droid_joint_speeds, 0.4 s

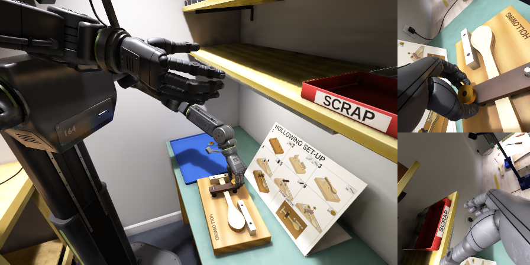R joints 143 40 -120 134 -133 69 22, 514 -79 646, 74 65 -16, 59 -75 -30, 81, tips 13 -10 103, 18 89 104, 3 90 105, -11 90 102, -24 88 86. L joints 21 47 -44 85 65 -41 -26, 491 254 100, -2 2 -100, -74 67 3, 31, tips 13 -18 105, 21 -62 106, 5 -62 105, -8 -34 49, -18 -34 43. Torso joints 921. Base. Camera 620 -371 703, -34 80 -49, 93 35 -8

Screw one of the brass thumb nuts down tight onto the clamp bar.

[0.00, 0.00, 0.00, -0.01, 0.00, 0.00, 0.00, 0.00, 0.000, 0.000, 0.000, 0.000, 0.000, 0.000, 0.000, 0.000, 0.000, 0.000, 0.000, 0.000, 0.000, 0.000, 0.000, -0.46, -0.89, 0.75, 0.28, -2.13, -1.05, 2.17, 0.61, 0.000, 0.003, 0.000, 0.000, 0.000, 0.000, 0.000, 0.000, 0.000, 0.001, 0.004, 0.004, 0.002, 0.002, 0.008, -0.001, 0.000, 0.000, 0.000]
